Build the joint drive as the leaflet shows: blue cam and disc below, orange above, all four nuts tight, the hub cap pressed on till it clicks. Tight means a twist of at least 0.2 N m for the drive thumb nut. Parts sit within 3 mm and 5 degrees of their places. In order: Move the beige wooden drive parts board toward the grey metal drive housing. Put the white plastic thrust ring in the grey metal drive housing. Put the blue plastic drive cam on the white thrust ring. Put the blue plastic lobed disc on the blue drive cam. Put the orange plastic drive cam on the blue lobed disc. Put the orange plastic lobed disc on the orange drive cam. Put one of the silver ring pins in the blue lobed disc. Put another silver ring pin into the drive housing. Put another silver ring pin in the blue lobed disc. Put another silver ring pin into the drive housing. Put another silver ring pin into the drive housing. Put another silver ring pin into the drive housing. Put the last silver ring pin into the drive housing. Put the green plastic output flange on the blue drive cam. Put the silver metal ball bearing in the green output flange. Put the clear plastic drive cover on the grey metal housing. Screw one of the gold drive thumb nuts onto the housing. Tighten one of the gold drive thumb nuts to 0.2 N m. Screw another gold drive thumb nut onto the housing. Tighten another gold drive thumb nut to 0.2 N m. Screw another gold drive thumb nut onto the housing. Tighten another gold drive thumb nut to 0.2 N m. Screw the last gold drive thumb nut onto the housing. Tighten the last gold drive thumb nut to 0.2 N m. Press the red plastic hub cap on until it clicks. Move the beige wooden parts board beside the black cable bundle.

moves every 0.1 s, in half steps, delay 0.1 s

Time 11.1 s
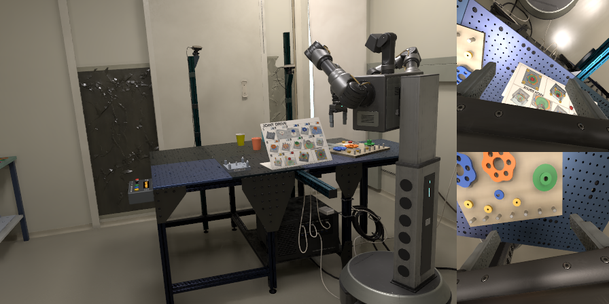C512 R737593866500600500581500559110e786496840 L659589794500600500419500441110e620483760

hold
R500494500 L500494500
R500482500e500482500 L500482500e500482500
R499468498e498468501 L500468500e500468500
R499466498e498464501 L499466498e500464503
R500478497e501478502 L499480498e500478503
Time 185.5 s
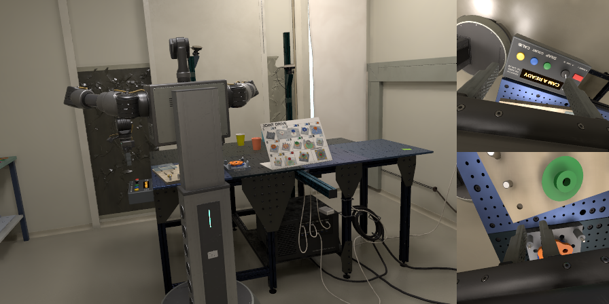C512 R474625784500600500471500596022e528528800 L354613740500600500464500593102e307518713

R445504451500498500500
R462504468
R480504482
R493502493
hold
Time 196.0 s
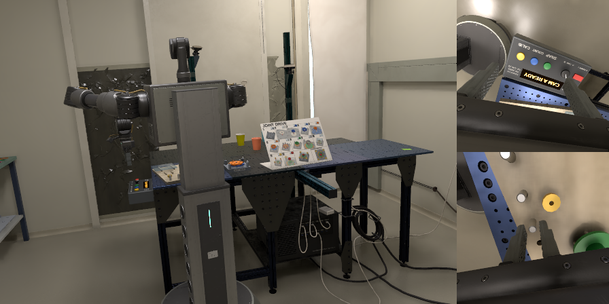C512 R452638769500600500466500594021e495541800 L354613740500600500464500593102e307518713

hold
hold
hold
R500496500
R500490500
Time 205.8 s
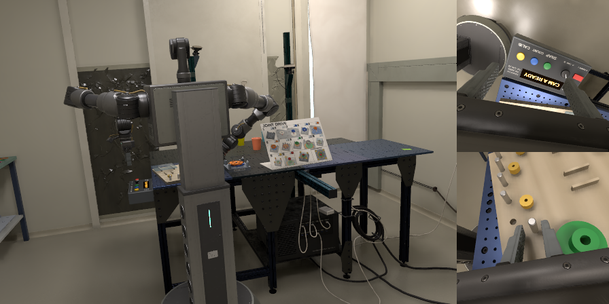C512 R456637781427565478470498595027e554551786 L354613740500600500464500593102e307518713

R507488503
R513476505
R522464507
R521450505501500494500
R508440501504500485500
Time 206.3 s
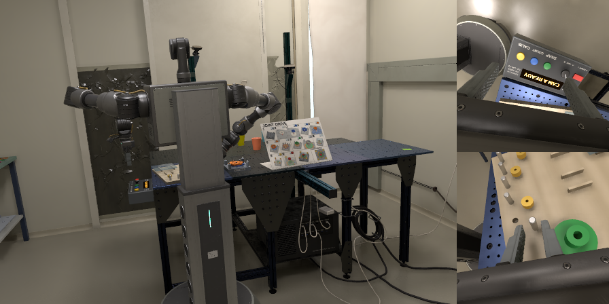C512 R459631782427565478470498595027e558548785 L354613740500600500464500593102e307518713

R496450498510500469500
R488478496514500451500e427440549
R485500496519500440500e378434567
R486508498521498436500e339432567 Le500498500
R488506496519498437500e313434554
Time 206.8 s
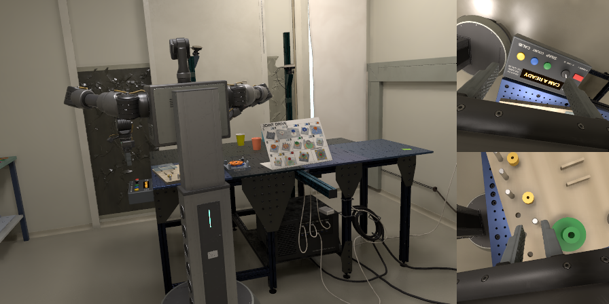C512 R458624781456589487470499595027e546534793 L354613740500600500464500593102e307518713

R490504497519500440500
R492502499519500450500
R494500499513500464500
R497500500507500478500
R500500500503500490500
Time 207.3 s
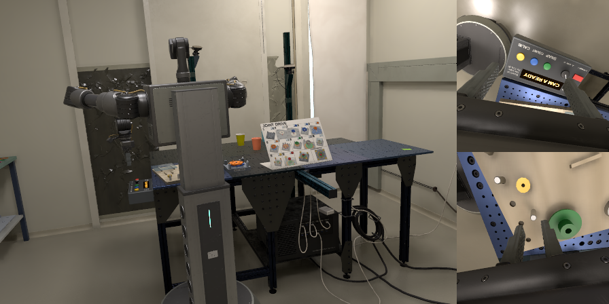C512 R456625780497600499469500595027e506521801 L353614740500600500464500593102e307518713

hold
hold
hold
hold
hold
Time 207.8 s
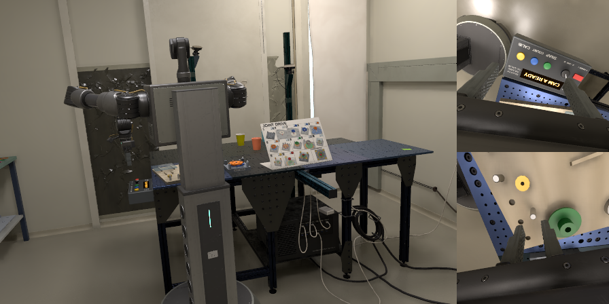C512 R456625780500600500469500595027e501521801 L354613740500600500465500593102e307518713

R500496500500498500494
R500492500500494500500
R500490500500494500500
R500492500500494500500
R500494500
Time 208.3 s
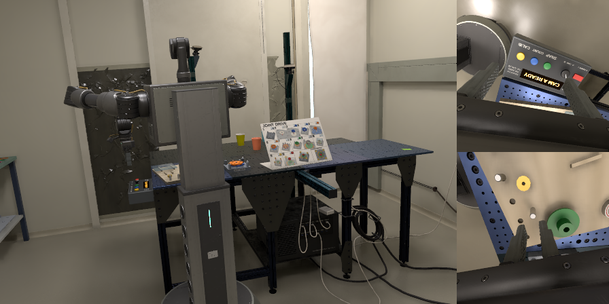C512 R456623781500600500466500594021e501519801 L354613740500600500464500593102e307518713

hold
hold
hold
R500516500
R497532500
R497546500499500498500
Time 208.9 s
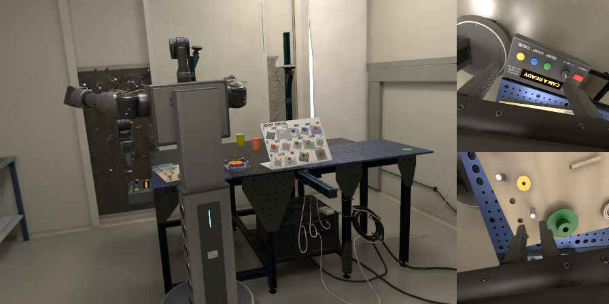C512 R455624781500600500465500594021e501520801 L354613740500600500464500593102e307518713

R497550500
R499542498
R500526500
R500510500
hold
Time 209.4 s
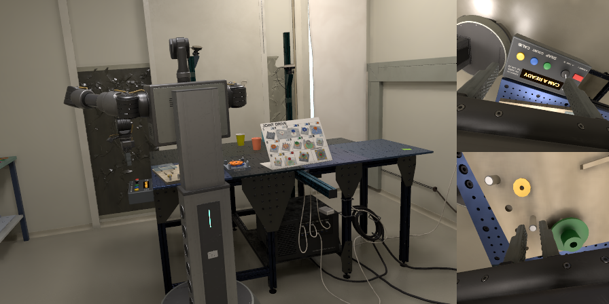C512 R455634781501600500465501594021e499529802 L354613740500600500464500593102e307518713

hold
hold
R500500500500500500479
hold
hold
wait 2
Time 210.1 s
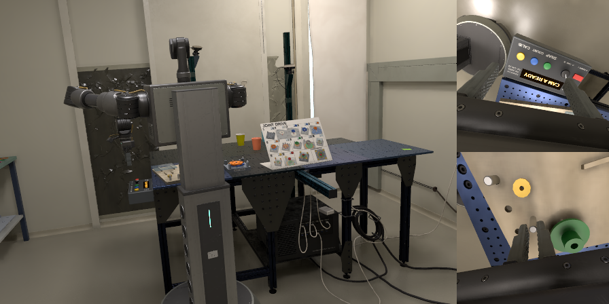C512 R455635780500600500465500594011e499529802 L354613740500600500464500593102e307518713

hold
R500498500
R500492500e497486500
R500484500503500500500
R500474500
R500462500
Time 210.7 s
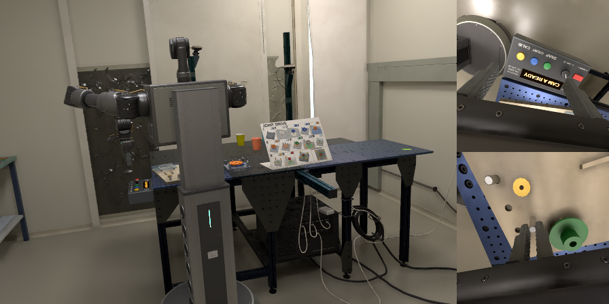C512 R455633781500600500465500594011e499527801 L354613740500600500464500593102e307518713

R503446500
R508438501
R532440507
R562452515
R589472522e600472493
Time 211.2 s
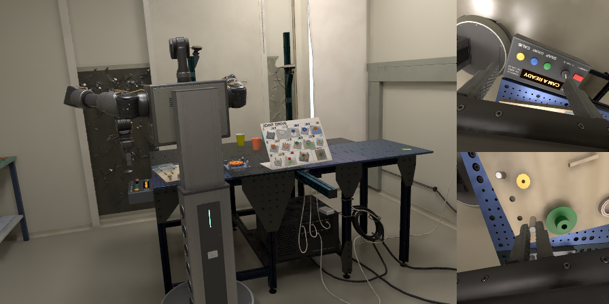C512 R458620781500600501465499594010e504517801 L354613740500600500464500593102e307518713

R607490527e621490488
R616498528e641518481
R618500529
R620500530
R618502529
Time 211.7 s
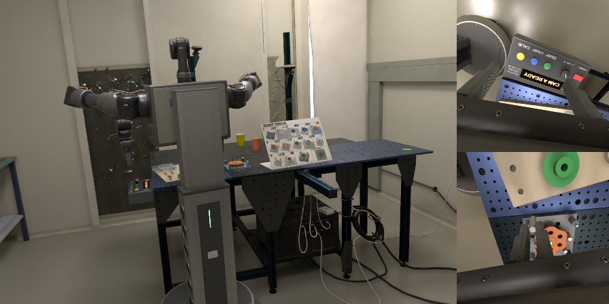C512 R485616788500600501465499594010e537516796 L354613740500600500464500593102e307518713

R609508526e617528444
R594518522e593534448
R566534517
R537546511
R513540505
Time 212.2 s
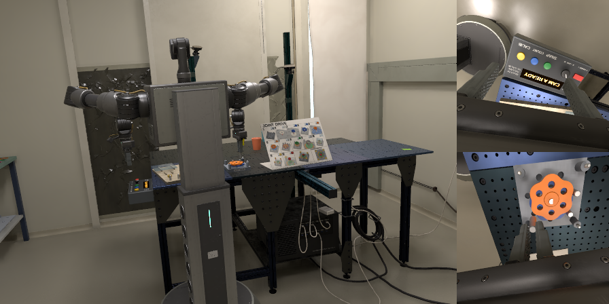C512 R511620794500600501465499594010e563523783 L354613740500600500464500593102e307518713

R503528500
R500514500500500500500
hold
hold
hold
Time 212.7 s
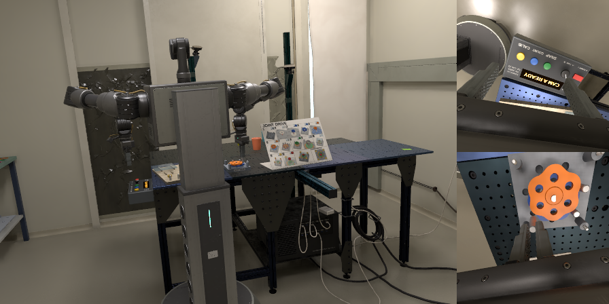C512 R513627794500600501465500594010e564527783 L354613740500600500464500593102e307518713

hold
R497502500
R497506500
R499510498498500501500
R500510500
R500510500
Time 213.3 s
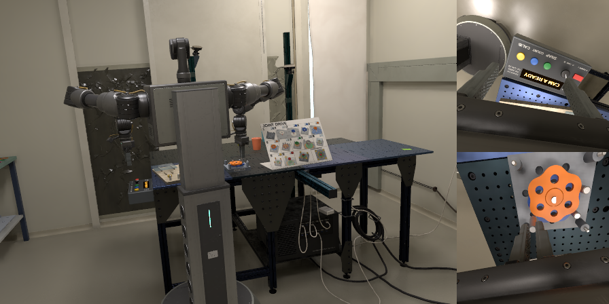C512 R513628794500600500465500594010e563527783 L354613740500600500464500593102e307518713

R500512500
R500512500
R500510500
R500510500
R500512500
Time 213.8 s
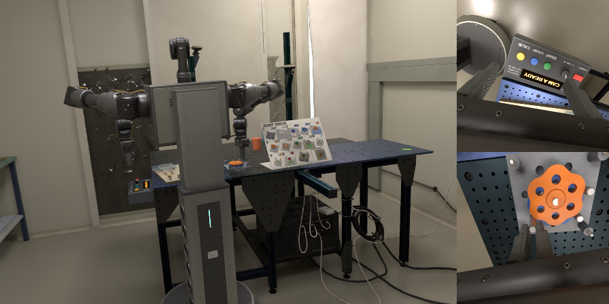C512 R513631794500600500465500594010e563529784 L354613740500600500464500593102e307518713

R500512500
R500510500
R500510500
R499510498
R499512498
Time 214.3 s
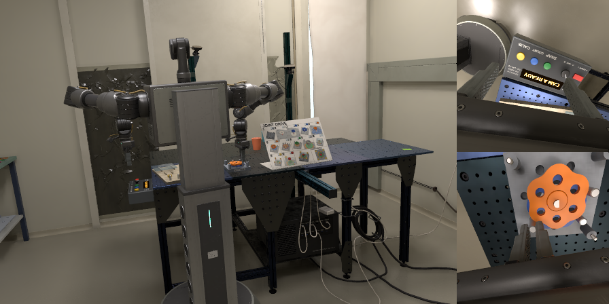C512 R513634794500600500465500594010e562531784 L354613740500600500464500593102e307518713

R500512500
R500508500
hold
hold
R500500500500500500515
R500500500500500500511
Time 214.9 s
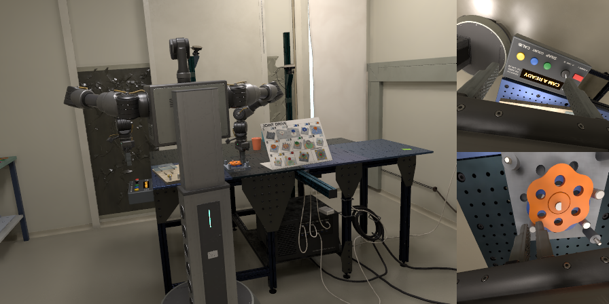C512 R513637794500600500465500594010e562532784 L354613740500600500464500593102e307518713

hold
hold
R502496499
R502482499
R496466498
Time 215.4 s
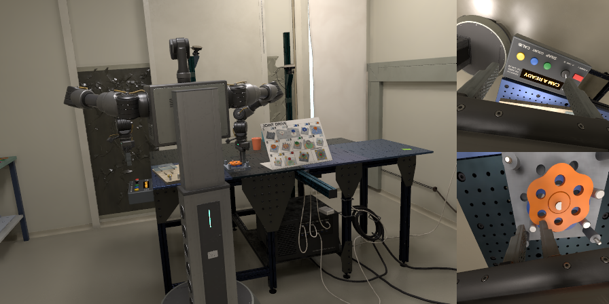C512 R513636794500600500465500594021e562532784 L354613740500600500464500593102e307518713

R475450489
R447442477
R420460466
R401484460
R392498454
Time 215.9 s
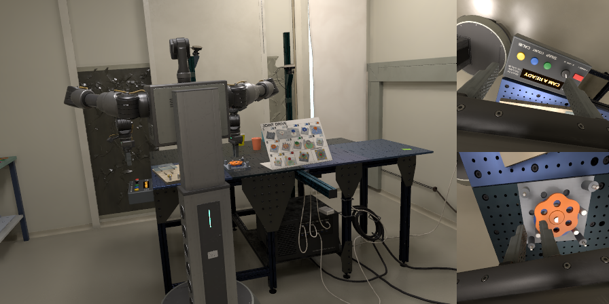C512 R500625789500600500465500594021e556527788 L354613740500600500464500593102e307518713

R390500453e371502550
R392500451e367500540
R395500452500498500500e364500530
R393500453
R392500454
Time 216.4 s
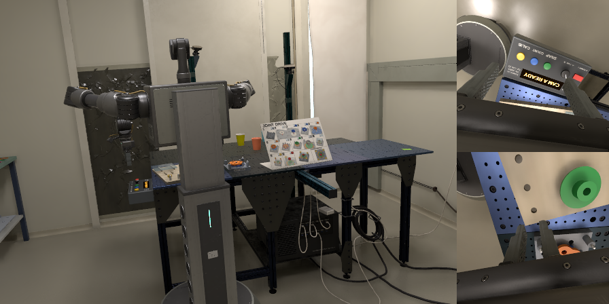C512 R472625777500600500464500593021e523527800 L354613740500600500464500593102e307518713

R394500455
R400500456
R415500462e403500488
R432502470
R453504479
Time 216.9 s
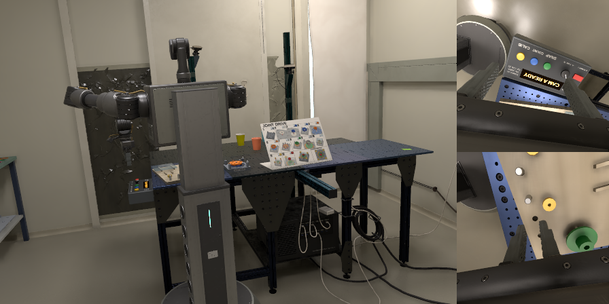C512 R446625767500600500464500593021e490529800 L354613740500600500464500593102e307518713

R471504486
R487502495
hold
hold
hold
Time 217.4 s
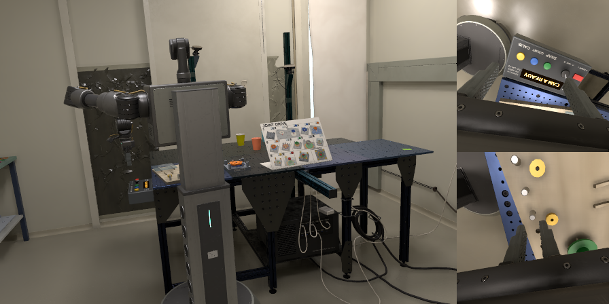C512 R440626764500600500464500593021e482530798 L354613740500600500464500593102e307518713

R503516500
R503534500500498500500
R503546500
R502550499
R502542499
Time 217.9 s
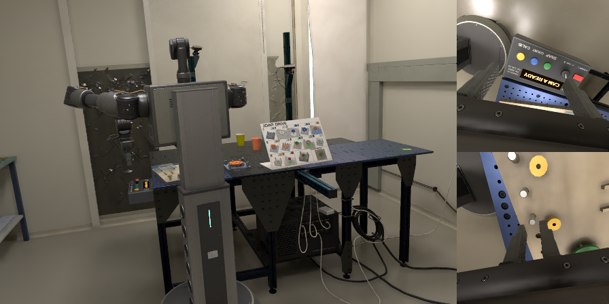C512 R441633765500600500463500593021e482535798 L354613740500600500464500593102e307518713

R502526499
R500510500
hold
hold
R500500500500500500479
hold
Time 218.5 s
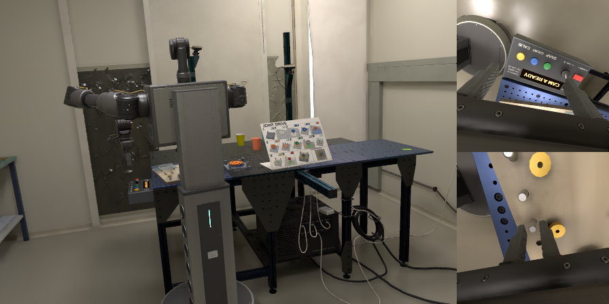C512 R441638764500600500463500593021e482540798 L354613740500600500464500593102e307518713

hold
hold
R500498500
R500494500
R500486500
R500474500
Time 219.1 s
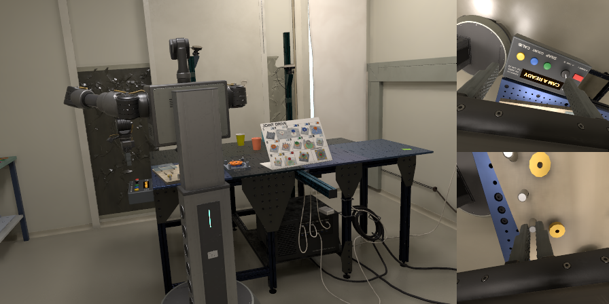C512 R441638764500600500463500593011e482540798 L354613740500600500464500593102e307518713

R502464499e500464503
R502450499
R501440502
R511432509
R527434520
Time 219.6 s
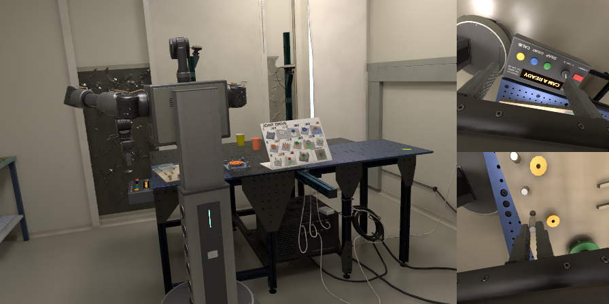C512 R441627765500600500463500593011e483530799 L354613740500600500464500593102e307518713

R552452542
R573474561
R587492571e621484512
R592498574e619492502
R590500576e623492496
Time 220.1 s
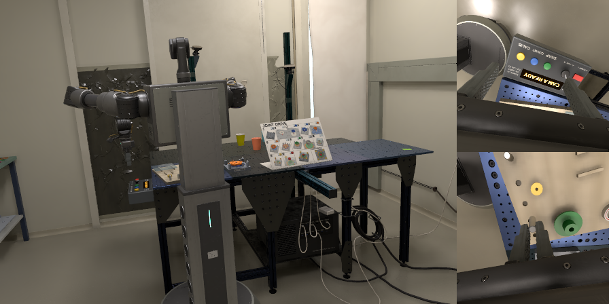C512 R455616776500600500463500593011e504521801 L354613740500600500464500593102e307518713

R590500576
R590500576
R589502574
R582510567
R570520558
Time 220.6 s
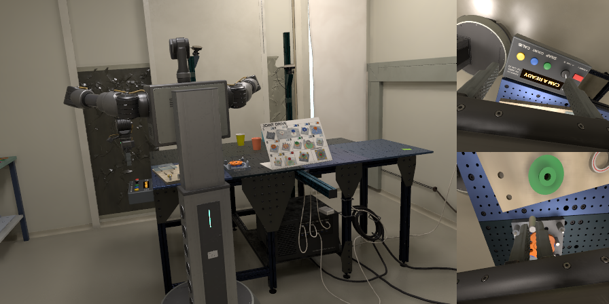C512 R480616796500600500463500593011e534521797 L354613740500600500464500593102e307518713

R548536540e532516490
R525544521
R509538509
R501526502
R499514498
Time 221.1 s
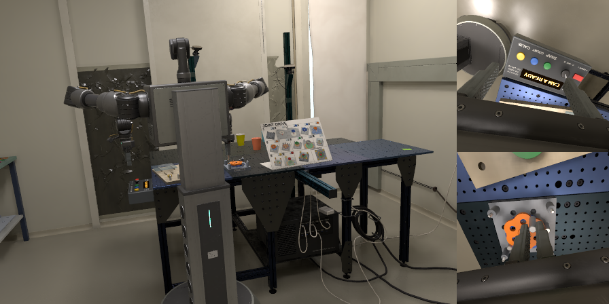C512 R491625805500600500463500593011e542525795 L354613740500600500464500593102e307518713

R500504500
hold
hold
R500502500
R500506500
R501510502
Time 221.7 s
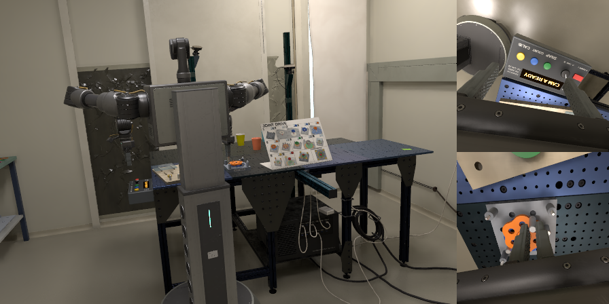C512 R491627805500600500463500593011e542527795 L354613740500600500464500593102e307518713

R501512502
R500512500
R499510498
R499510498
R500510500
